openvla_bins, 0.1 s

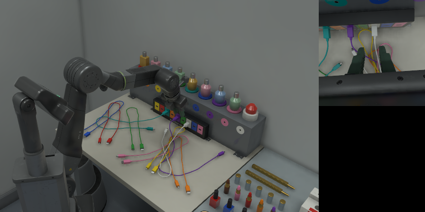R 87 30 1643, 24 60 76, 75 38 -54, 27. Base. Camera 1068, 2 -83 -55

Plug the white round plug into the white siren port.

115 125 117 121 115 125 62 128 128 128
